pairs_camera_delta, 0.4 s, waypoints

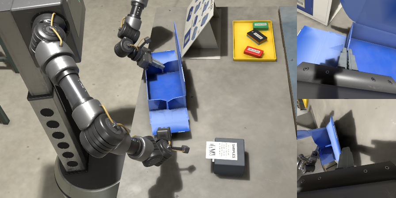R 83 146 1508, 21 -23 95, 13 97 20, 0. L 62 -158 1758, 83 36 42, 7 69 -72, 2. Base. Camera 1259, -11 -66 -75

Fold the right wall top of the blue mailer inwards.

R: position x=-10 y=-82 z=+3 rotation rx=+12.6 ry=-1.8 rz=-0.3 grip=+40 | L: position x=+1 y=+3 z=+0 rotation rx=+2.3 ry=-0.6 rz=+0.0 grip=-2 | base forward=+0 left=+0 turn_left=+0.0
